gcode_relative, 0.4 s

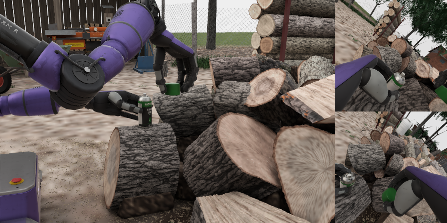R 900 -64 577, -2 -6 -100, 96 27 -3, 56, tips 27 41 217, 37 124 220, 7 124 219, -22 119 213, -48 123 191. L 831 136 441, 67 -71 -24, -72 -69 6, 59, tips 27 -39 217, 36 -125 220, 7 -125 219, -22 -121 212, -48 -123 191. Camera 420 -1291 827, 34 90 -26, 94 -35 1

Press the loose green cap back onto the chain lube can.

T1 G91 G1 X-26.5 Y89.1 Z-1.7 A-0.6 B0.9 C3.4 S41.5
T2 G91 G1 X0.0 Y0.0 Z0.0 A0.0 B0.0 C0.0 S44.5
